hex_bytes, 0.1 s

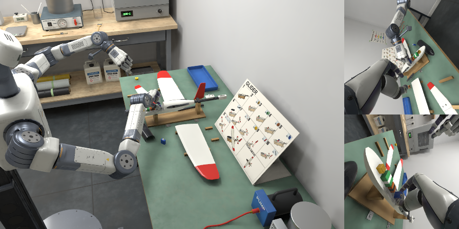R -75 891 1207, 58 76 30, -25 -18 95, 8, tips 15 31 124, 15 64 125, 7 45 63, -10 42 56, -22 42 51. L -235 762 1344, 54 81 21, -45 7 89, 13, tips 15 -28 124, 15 -67 125, 6 -44 74, -10 -40 66, -21 -39 60. Base. Camera 1000, 0 62 78, 100 1 0

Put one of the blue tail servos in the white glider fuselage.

7FF8078008418447FDFFF800800800800800800800800800800800800800800800800800800800800800DE0800800800800800800800800800800800800800800800800800800
